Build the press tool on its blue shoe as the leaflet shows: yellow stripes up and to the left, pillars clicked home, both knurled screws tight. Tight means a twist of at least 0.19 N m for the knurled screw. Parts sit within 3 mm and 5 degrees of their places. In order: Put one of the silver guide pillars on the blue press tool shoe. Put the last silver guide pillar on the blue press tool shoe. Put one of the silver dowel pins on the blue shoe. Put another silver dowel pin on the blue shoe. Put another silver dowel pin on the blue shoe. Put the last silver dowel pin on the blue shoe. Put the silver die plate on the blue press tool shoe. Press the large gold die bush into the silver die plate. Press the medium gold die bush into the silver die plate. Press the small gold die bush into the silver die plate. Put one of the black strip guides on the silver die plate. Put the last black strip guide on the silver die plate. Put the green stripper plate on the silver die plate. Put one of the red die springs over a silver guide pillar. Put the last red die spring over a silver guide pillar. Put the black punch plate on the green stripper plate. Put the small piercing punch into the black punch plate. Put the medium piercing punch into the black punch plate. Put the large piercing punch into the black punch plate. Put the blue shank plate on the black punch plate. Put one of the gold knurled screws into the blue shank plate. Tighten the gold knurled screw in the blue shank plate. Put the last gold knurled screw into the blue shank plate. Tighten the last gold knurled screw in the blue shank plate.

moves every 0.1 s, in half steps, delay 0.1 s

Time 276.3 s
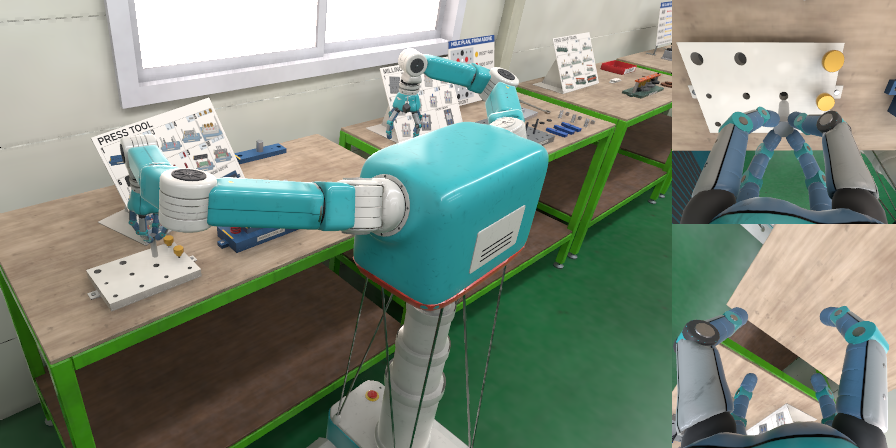C531 R561643631501600499439501579094t500447623i553500623m500554623r446500623e631605644 L407664504501600500505500600014t500515622i515500622m500487622r487500622e449607445

L512394508t500485492i479500487m500520488r520500488
L524400520
L546424540
L563452561
L575476571e496486532
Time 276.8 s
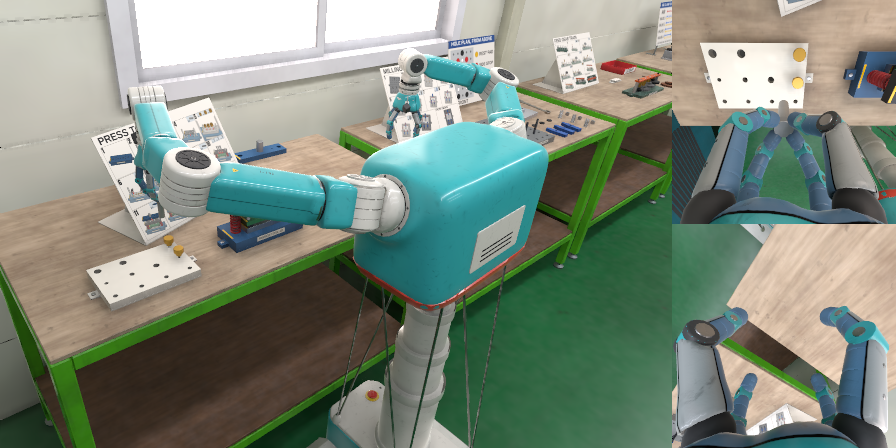C531 R561643631501600499439501579094t500447623i553500623m500554623r446500623e631605644 L416642512501600500505500600014t500514622i515500622m500487622r488500622e449600449

L579490573
L579496573
L579496573500500500500
L579498573
L579498575
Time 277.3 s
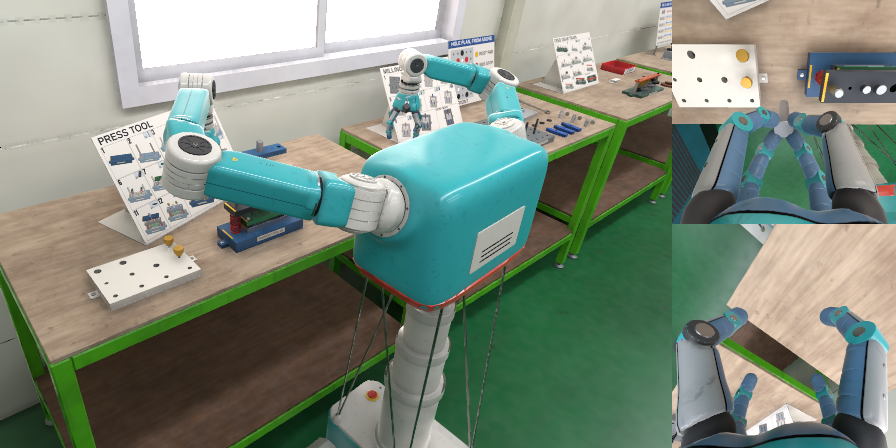C531 R561643631501600499439501579094t500447623i553500623m500554623r446500623e631606644 L437641533500600499505501600014t500514622i515500622m500487622r488500622e447599463

L577496573
L579496573
L581496573
L577498571e511492576
L567502563i479501487m501520488r519501488
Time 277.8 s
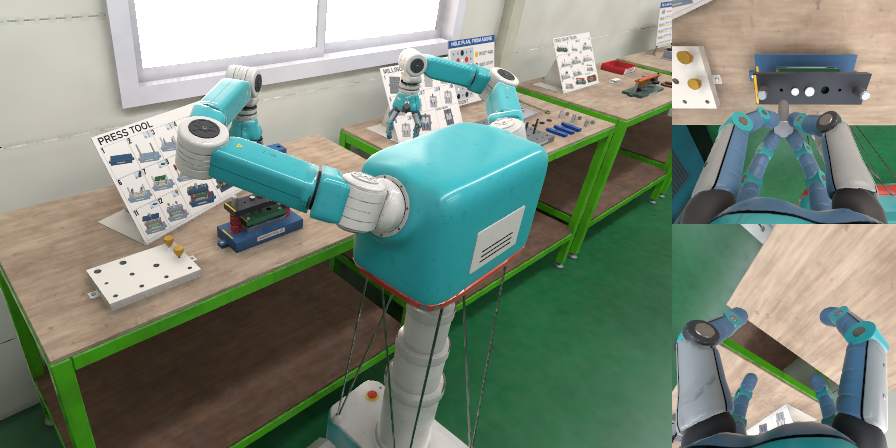C531 R561643631501600499439501579094t500447623i553500623m500554623r446500623e631606644 L458641553500600499505501600014t500514622i515500622m500487622r488500622e447598483

L558508553502502500500i479501487m501520488r519501488
L540522534i479501487m501520488r519501488
L522532518i479501487m501520488r519501488
L508536506500500500500i479501487m501520488r519501488
L502532500i479501487m501520488r519502488
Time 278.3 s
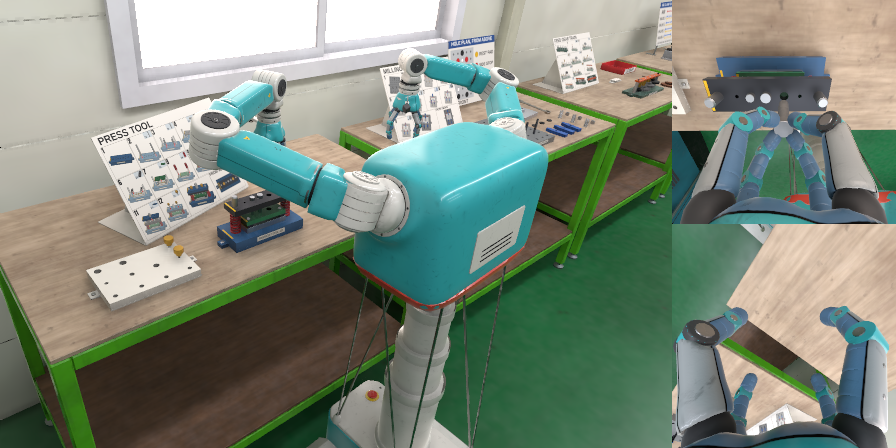C531 R561643631501600499439501579094t500447623i553500623m500554623r446500623e631606644 L467649562500600499506501600014t500514622i515500622m500487622r488500622e449601493

L502518500i479502487m502520488r519502488
Li479502487m502520488r519502489
Lt500485491i478502487m502520488r519502489
Li478502487m502519488r519502489
Li478502487m502519488r519502488
L502502496502500502500i478502487m502520488r519502489
